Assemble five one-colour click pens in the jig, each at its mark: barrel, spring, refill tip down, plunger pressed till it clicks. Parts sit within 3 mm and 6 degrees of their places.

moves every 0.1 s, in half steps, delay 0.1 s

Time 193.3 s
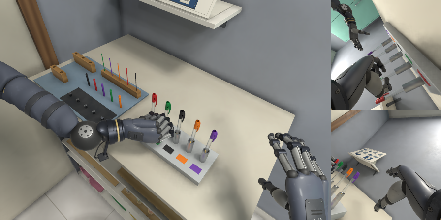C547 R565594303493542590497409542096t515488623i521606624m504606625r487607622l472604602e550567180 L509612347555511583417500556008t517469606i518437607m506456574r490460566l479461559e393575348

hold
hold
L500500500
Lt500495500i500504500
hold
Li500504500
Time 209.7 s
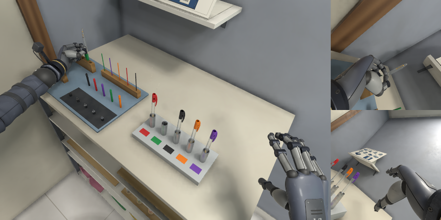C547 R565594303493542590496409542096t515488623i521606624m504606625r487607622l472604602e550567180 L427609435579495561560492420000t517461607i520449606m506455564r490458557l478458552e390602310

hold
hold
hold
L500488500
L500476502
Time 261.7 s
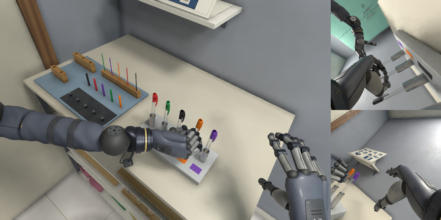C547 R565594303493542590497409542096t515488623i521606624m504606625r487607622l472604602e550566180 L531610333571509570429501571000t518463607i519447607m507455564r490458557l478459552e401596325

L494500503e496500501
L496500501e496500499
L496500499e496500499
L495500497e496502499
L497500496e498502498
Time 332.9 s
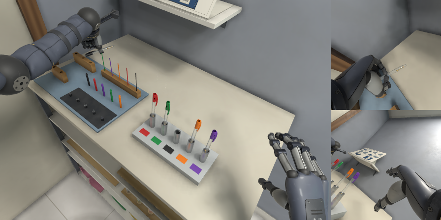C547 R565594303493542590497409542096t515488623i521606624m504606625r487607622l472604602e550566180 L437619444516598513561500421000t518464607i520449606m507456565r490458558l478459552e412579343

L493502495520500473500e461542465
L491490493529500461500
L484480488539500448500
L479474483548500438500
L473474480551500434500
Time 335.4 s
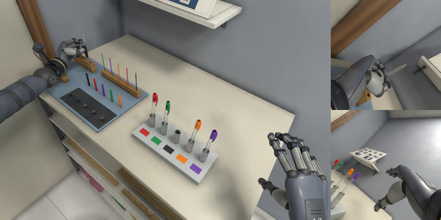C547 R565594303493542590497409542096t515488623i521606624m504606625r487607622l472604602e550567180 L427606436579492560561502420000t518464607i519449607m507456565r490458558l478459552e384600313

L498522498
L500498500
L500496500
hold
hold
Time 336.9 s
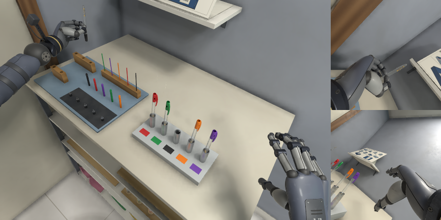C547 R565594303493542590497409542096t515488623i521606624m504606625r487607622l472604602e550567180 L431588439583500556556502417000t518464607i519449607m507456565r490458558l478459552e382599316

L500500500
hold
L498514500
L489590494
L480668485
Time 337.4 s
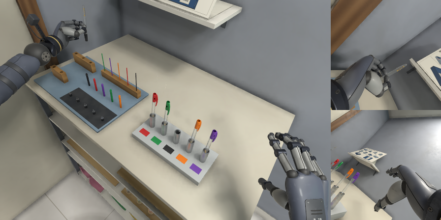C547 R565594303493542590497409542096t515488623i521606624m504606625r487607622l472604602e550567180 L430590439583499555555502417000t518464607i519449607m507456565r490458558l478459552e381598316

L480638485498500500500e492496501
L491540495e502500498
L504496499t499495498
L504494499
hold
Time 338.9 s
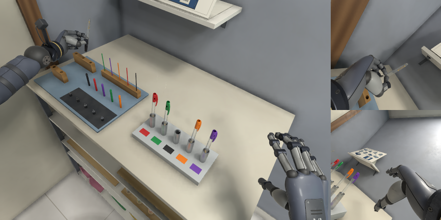C547 R565594303493542590496409542096t515488623i521606624m504606625r487607622l472604602e550566180 L430599438581524554555502417000t518464607i519448608m507456565r490458558l478459552e380598316

L520462499478500531500
L520474497478500531500
L519482495478500531500
L519488493476500532500
L521490493476500532500e508474543
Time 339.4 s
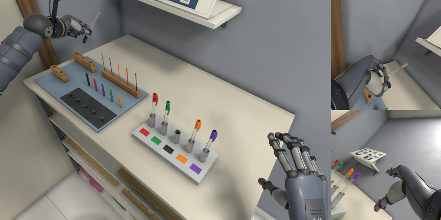C547 R565594303493542590496409542096t515488623i521606624m504606625r487607622l472604602e550566180 L435592437569556547556501417000t518464607i519448608m507456565r490458558l478459552e384595324

L523492491479500533500
L523494491479500533500
L525494490476500532500
L525492490476500532500
L527492488478500531500
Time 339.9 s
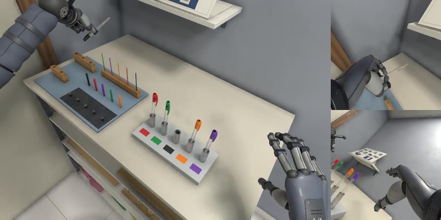C547 R565594303493542590496409542096t515488623i521606624m504606625r487607622l472604602e550566180 L441591434545584531556501417000t518464607i519448608m507456565r490458558l478459552e392586337

L528494486478502531500
L530494485478502531500
L530492483478500531500
L530490481484506529500
L527490480492514525500
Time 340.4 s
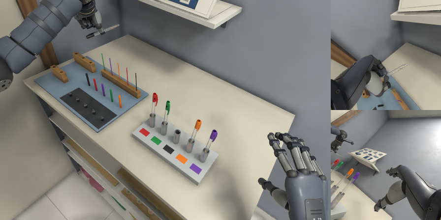C547 R565594303493542590497409542096t515488623i521606624m504606625r487607622l472604602e550566180 L447590429521597515555501416000t518464607i519448608m507456565r490458558l478459552e401579345

L527492476497522523500
L526490474501528520500
L528488472503530520500
L530488467503530520500
L531488465503530520500e494496503
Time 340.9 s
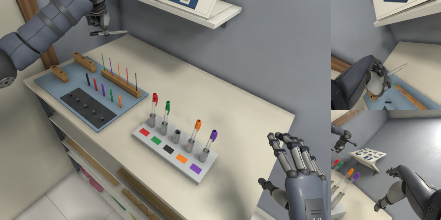C547 R565594303493542590496409542096t515488623i521606624m504606625r487607622l472604602e550566180 L455587421502599512531511405000t518464607i519448608m507456565r490458558l478459552e404577346

L533486465503528520500e497494505
L533486465503528520500
L533486463503530518500
L531486463503530518500
L531486463503530520500
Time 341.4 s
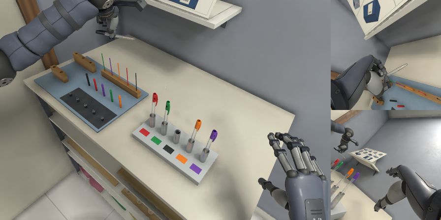C547 R565594303493542590496409542096t515488623i521606624m504606625r487607622l472604602e550566180 L462584413489598516504517401000t518464607i519448608m507456565r490458558l478459552e404576347

L531486465501528520500
L531486465501528520500
L531488463503530518500
L531488463503530518500
L531488463503528520500
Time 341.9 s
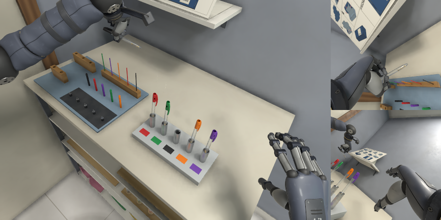C547 R565594303493542590497409542096t515488623i521606624m504606625r487607622l472604602e550566180 L470580403477594523475517405000t518464607i519448608m507456565r490458558l478459552e405575348

L531486463503528520500
L531488465503528518500
L531488465503530518500
L529490463503530520500
L529488463503528520500e513486508
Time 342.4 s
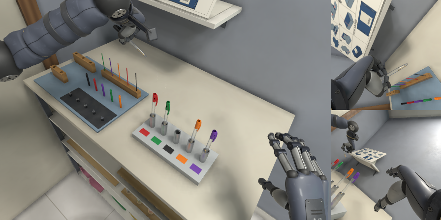C547 R565594303493542590497409542096t515488623i521606624m504606625r487607622l472604602e550566180 L478577394468588534447513416000t518464607i519448608m507456565r490458558l478459552e409573349

L529490465503528518500e513484508
L527492466501528518500
L527494466503528518500
L527494466503528518500
L526494468506526513500
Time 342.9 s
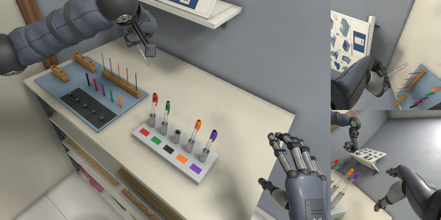C547 R565594303493542590496409542096t515488623i521606624m504606625r487607622l472604602e550566180 L485574385463581545426504433000t518464607i519448608m507456565r490458558l478459552e412569351

L525496466511526508500
L525498464515526504500
L523498466516524502500
L522498469516524500500
L522500469518524499500
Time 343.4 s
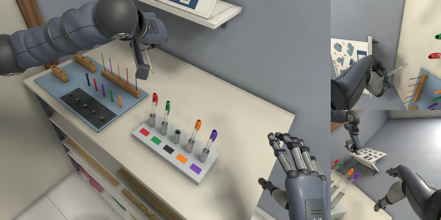C547 R565594303493542590497409542096t515488623i521606624m504606625r487607622l472604602e550566180 L492573376471572563412506453000t518464607i519448608m507456565r490458558l478459552e413569350

L521500467518524501500
L522502469516524502500
L522502469516524500500
L520502469516522500500
L520502471516522500500
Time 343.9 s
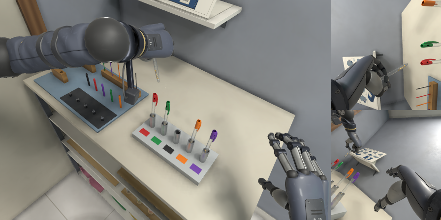C547 R565594303493542590497409542096t515488623i521606624m504606625r487607622l472604602e550566181 L499573368487561578404512475000t518464607i519448608m507456565r490458558l478459552e411571350

L520504471516524502500e489498506
L520504471516524502500e489496506
L520502473518524499500e488498504
L520504473516524500500
L518506471516522500500
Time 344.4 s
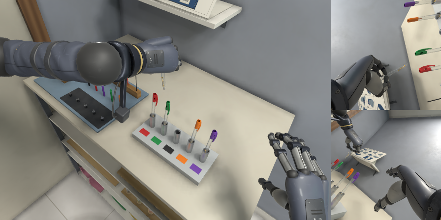C547 R565594303493542590497409542096t515488623i521606624m504606625r487607622l472604602e550566180 L505573361504547588401513498000t518464607i519448608m507456565r490458558l478459552e409571350

L518504471516522500500
L518504473516524502500
L519504475516524502500
L519502475516522500500
L518504473516522500500
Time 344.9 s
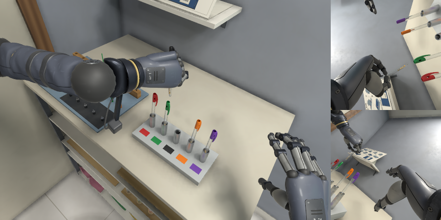C547 R565594303493542590497409542096t515488623i521606624m504606625r487607622l472604602e550567180 L511574354523533591403511521000t518464607i519448608m507456565r490458558l478459552e406571351

L520504473516522502500
L519504475516522502500
L519504475516522500500
L517504479516522500500
L513506482514522500500
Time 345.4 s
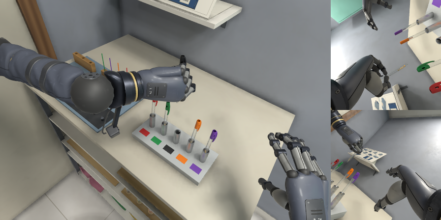C547 R565594303493542590497409542096t515488623i521606624m504606625r487607622l472604602e550567180 L517574346542520589409506541000t518464607i519448608m507456565r490458558l478459552e405571351

L506504489508514501500
hold
L500498500
hold
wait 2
L503504495506508499500e495490507
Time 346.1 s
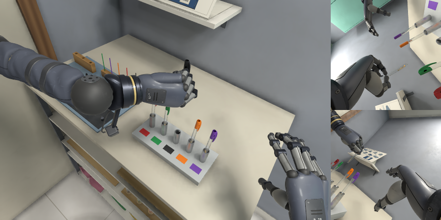C547 R565594303493542590497409542096t515488623i521606624m504606625r487607622l472604602e550567180 L518575345549515586413503549000t518464607i519448608m507456565r490458558l478459552e403570352

L507514491512518500500
L510544486508524503500
L510574482503524504500
L504586487498522502500
L499580494498520502500
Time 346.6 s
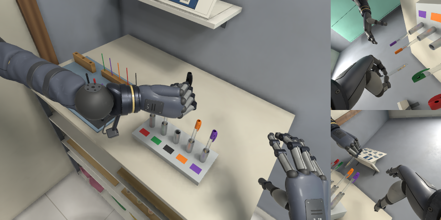C547 R565594303493542590496409542096t515488623i521606624m504606625r487607622l472604602e550567180 L521583341561511579421499561000t518464607i519448608m507456565r490458558l478459552e400570352

L498562498498516502500
L498542498498510502500
L498520500
hold
hold
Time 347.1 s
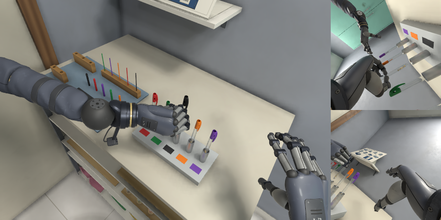C547 R565594303493542590496409542096t515488623i521606624m504606625r487607622l472604602e550567180 L521598340570513571429499570000t518464607i519448608m507456565r490458558l478459552e396576348

L498512498502500498500
L495528497504500497500e493522481
L497544496502500498500e492530473
L500550500e496534470
L500544500500500502500
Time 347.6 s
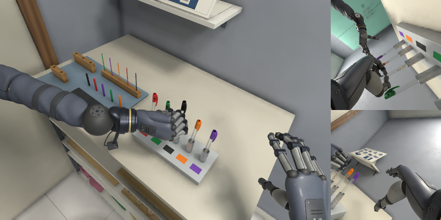C547 R565594303493542590496409542096t515488623i521606624m504606625r487607622l472604602e550566180 L520603340570511571429499570000t518464607i519448608m507456565r490458558l478459552e394580344

L502528500t500496497
L502514500500500502500t500498498i500500499m500500502r500500502l501500501
Lt500502499i499494500m500501505r500501504l501502503
Lt500505501i499490501m500503506r500503505l500501504
Lt500505501i499490501m499500507r500503504l500501503
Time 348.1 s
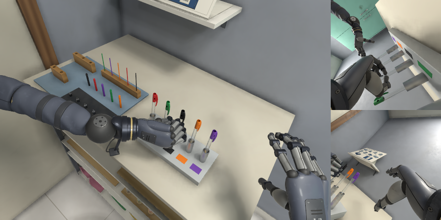C547 R565594303493542590497409542096t515488623i521606624m504606625r487607622l472604602e550567180 L521610340570512571429498570000t518464606i519446607m507456567r490459560l479460553e395584341

Lt500503500r500501503
Li500498500l500500502
Lm500500501l500500502
Li500501500r500499501
Lr500499501l500500502
Lr500499501
hold
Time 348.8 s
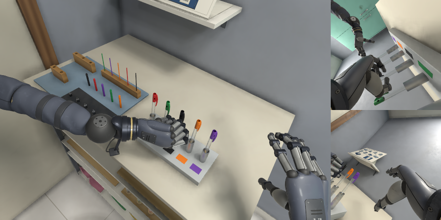C547 R565594303493542590496409542096t515488623i521606624m504606625r487607622l472604602e550567180 L521610340570512571429498570007t517469607i518437608m506457574r491460565l478461559e395583341

hold
L491500491
L481498481
L469494468
L463482465
L474452474
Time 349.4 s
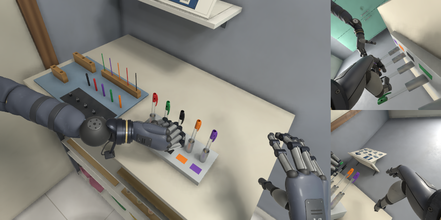C547 R565594303493542590497409542096t515488623i521606624m504606625r487607622l472604602e550567180 L517609336570512571429497570007t517469607i518437608m506457574r491460566l478461559e392584340

L490422489
L500416500e511448545
L500428502
L500446500
L500464500
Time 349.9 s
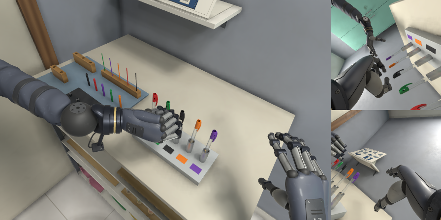C547 R565594303493542590497409542096t515488623i521606624m504606625r487607622l472604602e550566180 L514592333570512571429497570007t517469607i518437608m506457574r491460566l478461559e391574349

L500482500
L500494500
hold
hold
R500490500496500499500
R500478498490500497500
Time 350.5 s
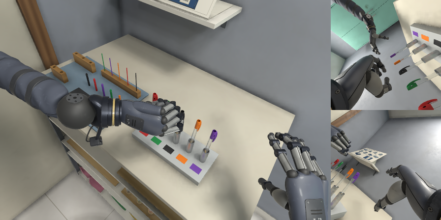C547 R565594303493542590497409542096t515488623i521606624m504606625r487607622l472604602e550566180 L514587333570512571429497570007t517469607i518437608m506457574r491460566l478461559e392571350

R500462498482498499500
R499452496473498498500
R499446496469500498500
R499448496469500498500
R500458498477500497500
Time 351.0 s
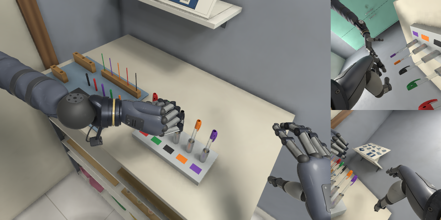C547 R565585302494559581495419558096t515488623i521606624m504606625r487607622l472604602e556552176 L514587333570512571429497570007t517469607i518437608m506457574r491460566l478461559e392571350

R502472498486500498500
R500488498
R502496498498500500500
hold
hold
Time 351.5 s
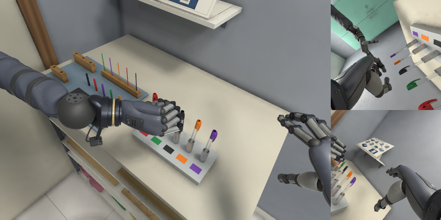C547 R565579301494568573494427568096t515488623i521606624m504606625r487607622l472604602e558542175 L514587333570512571429498570007t517469607i518437608m506457574r491460566l478461559e392572350

L492500511
L483502525498496500500t500499500i500501500
L470504543498492500500
L460506558498490500500
L450508572498488500500
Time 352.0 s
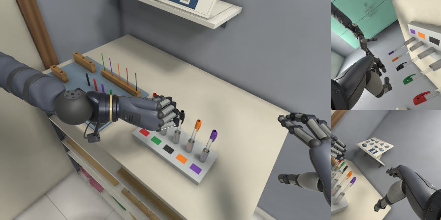C547 R565579301494568573494427568096t515488623i521606624m504606625r487607622l472604602e558542175 L510588338568513573427498568006t518468607i518438608m506457574r491460566l478461559e387570351

L444508583498486500500e439476499
L440510586498484500500e439474497
L442508585498484500500
L444510585498484500500
L442512585498484500500
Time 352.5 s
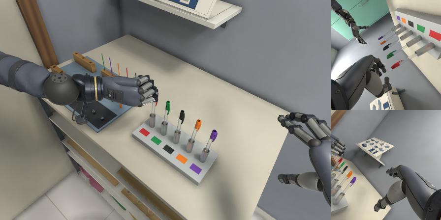C547 R565578301494568573494427568096t515488623i521606624m504606625r487607622l472604602e558542175 L495590360558515580419499559006t518468607i518438608m506457574r491460566l478461559e371565350

L442514585500484500500
L444518585500486500500
L444522583498486500500e470490488
L444524583498484500500e474492490
L444524583498484500500
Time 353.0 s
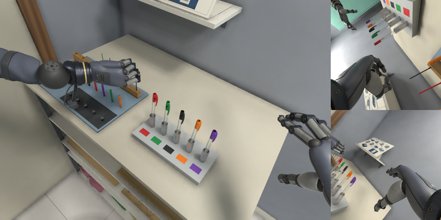C547 R565579301494568573494427568096t515488623i521606624m504606625r487607622l472604602e558542175 L480595383546516587412500547006t518468607i518438608m506457574r491460566l478461559e360561346

L444526583498484500500
L444524583498484500500
L445524581498486500500
L450522574498488500500e497508492
L455522565498488500500e499508494
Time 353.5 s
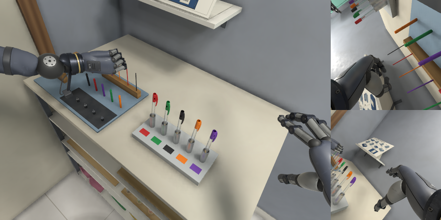C547 R565578301494568573494427568096t515488623i521606624m504606625r487607622l472604602e558542175 L464601406534518592406500534006t518468607i518438608m506457574r491460566l478461559e356563342

L467514549498490500500
L480512529
L490506514500496500500
hold
hold
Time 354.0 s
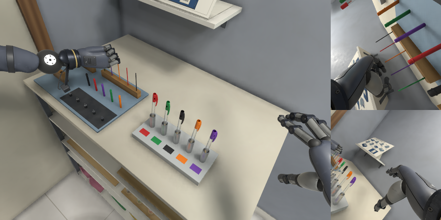C547 R565579301494568573494427568096t515488623i521606624m504606625r487607622l472604602e558542175 L456605417527520594404500528006t518468607i518438608m506457574r491460566l478461559e356565341

hold
L501506504
L499514506502502502500
L499518504
L498518502500500500500
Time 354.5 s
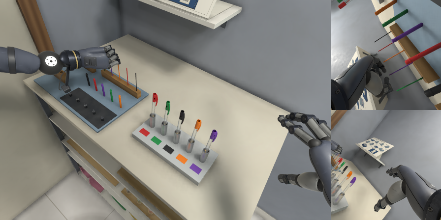C547 R565579301494568573494427568096t515488623i521606624m504606625r487607622l472604602e558542175 L456606418527519594404500528006t518468607i518438608m506457574r491460566l478461559e357566341

hold
L500508498
hold
Lt500496500i500505500
hold
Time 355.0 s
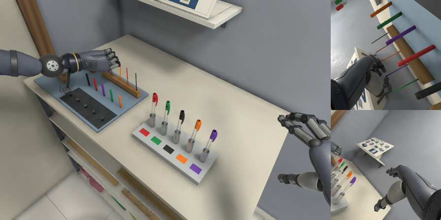C547 R565579301494568573494427568096t515488623i521606624m504606625r487607622l472604602e558542175 L456609418527519594404500528006t518468607i518438608m506457574r491460566l478461559e358567341

Lt500496500i501506500
Li501506500
Li501506499
Lt500498499
Lt500497500
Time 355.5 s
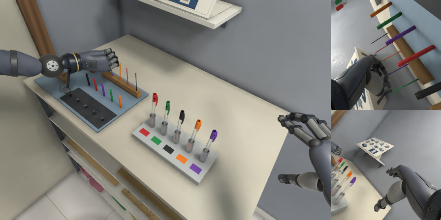C547 R565579301494568573494427568096t515488623i521606624m504606625r487607622l472604602e558542175 L456609418527519594404500528000t518463607i519447608m506457574r491460566l478461559e358567341

Lt500496500
Lt500496500
Lt500499499
Li500503498m500500498r500500499l501500498
Lt500499498m500500497r499500497
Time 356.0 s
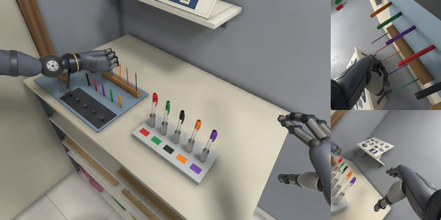C547 R565579301494568573494427568096t515488623i521606624m504606625r487607622l472604602e558542175 L456609418527519594404500528000t517461607i519447608m506457574r491460566l478461559e358567341

Ll500500498
L500498500m500500498l500500498
L500494498
L500484498m500500498r500499499
L500468498
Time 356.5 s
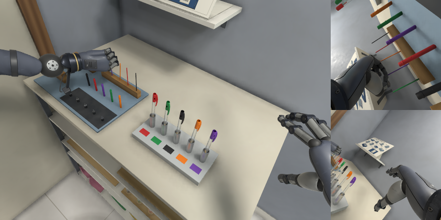C547 R565579301494568573494427568096t515488623i521606624m504606625r487607622l472604602e558542175 L456608418527519594404500528000t517462606i519448608m506457570r490460563l479460556e357567341

L500452500
L500438500
L505428495
L510416488500502500500
L521410477500504500500
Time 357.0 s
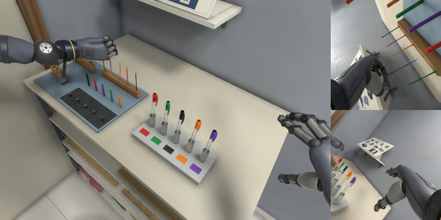C547 R565578301494568573494427568096t515488623i521606624m504606625r487607622l472604602e558542175 L457595417527519594404500528000t517462606i519448608m506457569r490459562l479460556e354558344

L531410465500504500500
L543426449500506500500
R500500500 L555450435500512500500
L564470426500516500500
L569480421500516500500
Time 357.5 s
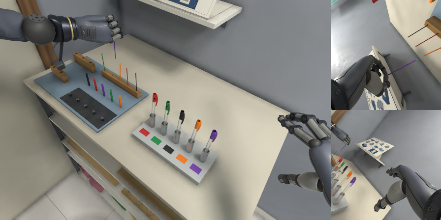C547 R565579301494568573494427568096t515488623i521606624m504606625r487607622l472604602e558542175 L466575406533519593406500533000t517462606i519448608m506457569r490459562l479460556e353544349

L571486421500516500500e538502523
L571488421500516500500
L569486421500514500500
L569486419500514500500
L569486421500514500500
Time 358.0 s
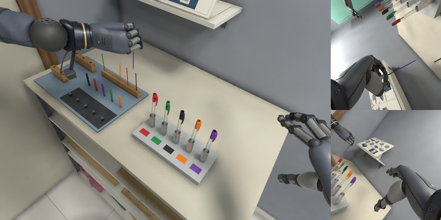C547 R565579301494568573494427568096t515488623i521606624m504606625r487607622l472604602e558542175 L487570382546518587412499547000t517462606i519448608m506457569r490459562l479460556e367546356

L569486421500514500500
L569486421502516500500
L569486421500516500500e573504518
L571486421500514500500e579502517
L571490421500514500500
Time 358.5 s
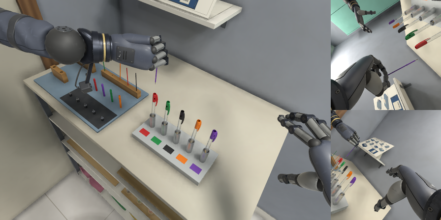C547 R565578301494568573494427568096t515488623i521606624m504606625r487607622l472604602e558542175 L506566361558518580419499559000t517462606i519448608m506457569r490459562l479460556e386549361

L569496421500514500500
L569498421500514500500
L566498426500514500500
L561498430500514500500e576502493
L547504447500510500500
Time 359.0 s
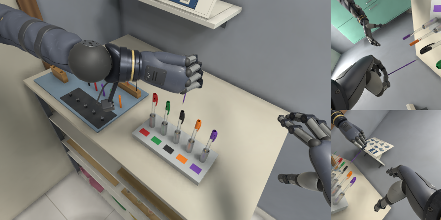C547 R565579301494568573494427568096t515488623i521606624m504606625r487607622l472604602e558542175 L524565341566518573426498568000t517462606i519448608m506457569r490459562l479460556e404552360

L529512465500506500500
L513514482500504500500
hold
hold
hold
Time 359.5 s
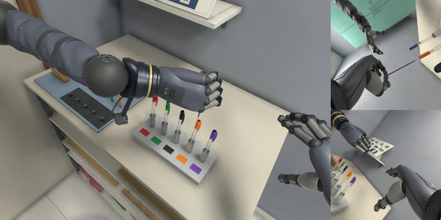C547 R565579301494568573494427568096t515488623i521606624m504606625r487607622l472604602e558542175 L531567333570518569430498572000t517462606i519448608m506457569r490459562l479460556e413554359

hold
L504506497504500499500
L507514495506500499500
L503528495
L500540500
